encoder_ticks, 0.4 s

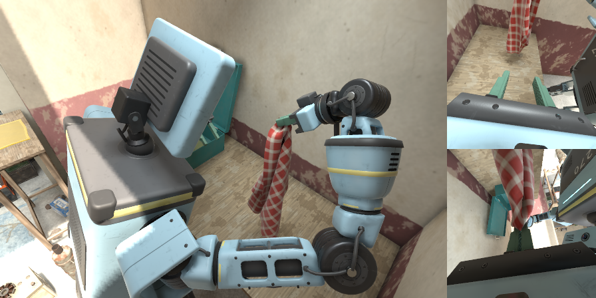R joints 119 41 -48 88 -48 97 -30, 417 -153 566, -12 76 -64, -98 -18 -3, 2. L joints 78 68 -49 129 119 -56 -36, 375 145 316, 5 -85 -53, -100 -5 -2, 49. Torso joints 463. Base. Camera -10 -488 924, 43 61 -66, 83 -56 2
3401,2517,1507,3054,1503,3151,1705,2,2932,2823,1493,3519,3400,1414,1634,49,463,0,0,2048

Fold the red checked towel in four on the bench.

3284,2487,1511,2997,1465,3174,1664,0,2791,2766,1533,3457,3367,1372,1614,49,505,0,0,2048
